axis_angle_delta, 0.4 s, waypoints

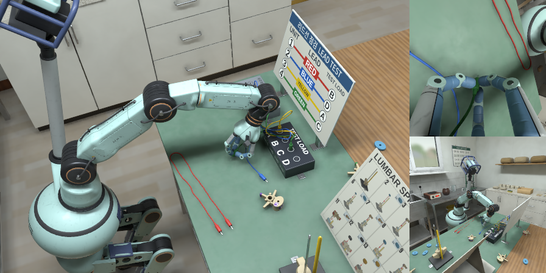R 499 -112 32, -52 -2 -86, -45 85 25, 7, tips 0 -13 132, 8 5 140, -10 7 132. Base. Camera 178 -1123 1322, 15 65 -74, 94 -32 -10

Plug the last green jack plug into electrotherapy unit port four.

position: 2.1 1.8 1.8; rotation: -0.24 -0.89 -0.40 6.2; gripper: 0.0; thumb: 0.0 0.9 -0.6; index: -0.5 -0.3 -0.2; middle: 1.0 -1.0 -1.0
base: 0.0 0.0 0.0
